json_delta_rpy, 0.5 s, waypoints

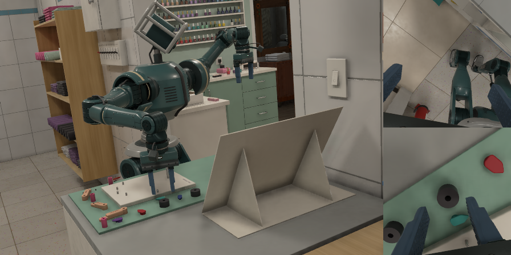R 461 -556 64, 0 0 -100, -71 -71 0, 48. L 307 281 278, 0 0 -100, 0 -100 0, 110. Base. Camera 1291 -1471 529, -59 78 -22, 81 58 -11

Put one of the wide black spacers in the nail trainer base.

{"right": {"position": {"x": 1.4, "y": -3.2, "z": -37.5}, "rotation": {"roll": -0.3, "pitch": -0.1, "yaw": -0.1}}, "left": {"position": {"x": 0.0, "y": 0.2, "z": -0.1}}, "base": {"forward": -0.1, "left": -0.1, "turn_left": 0.0}}
